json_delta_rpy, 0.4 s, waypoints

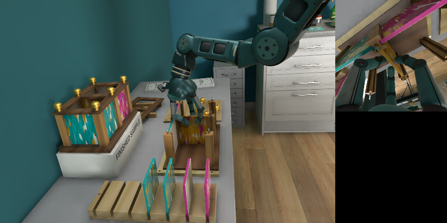R 411 284 116, -2 -23 -97, 15 -96 22, 23, tips 0 -20 152, 17 10 152, -17 10 152. Base. Camera -408 473 525, 91 -12 -40, -18 -98 -11

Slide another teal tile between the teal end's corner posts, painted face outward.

{"arm": {"position": {"x": -1.1, "y": -0.2, "z": 14.3}, "grip": 0.17, "thumb": {"thumb_x": 0.0, "thumb_y": -0.4, "thumb_z": 0.3}, "index": {"index_x": 1.0, "index_y": 0.7, "index_z": 0.2}, "middle": {"middle_x": -1.0, "middle_y": 1.0, "middle_z": 0.0}}}
